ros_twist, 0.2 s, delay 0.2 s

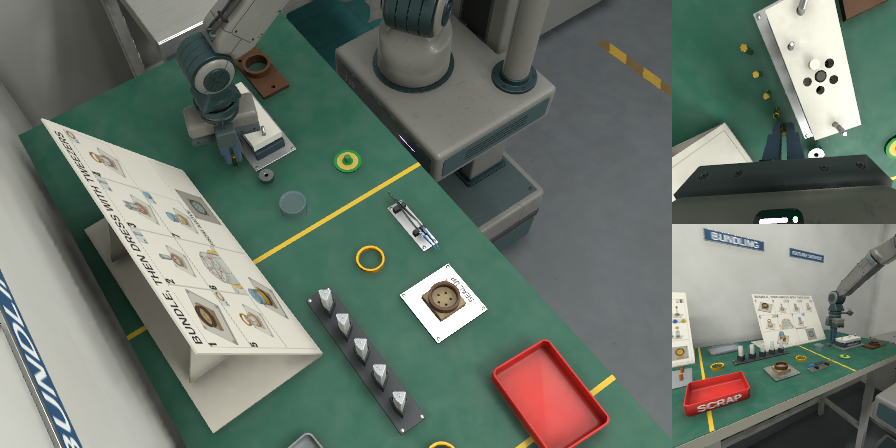R 496 55 29, 1 0 -100, -95 31 -1, 6. Camera 697 757 980, -25 -44 -86, -83 56 -5

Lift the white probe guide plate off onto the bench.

twist: {linear: {x: 0.000, y: 0.000, z: 0.009}, angular: {x: 0.00, y: 0.00, z: 0.00}}
gripper: {position: 0.021}
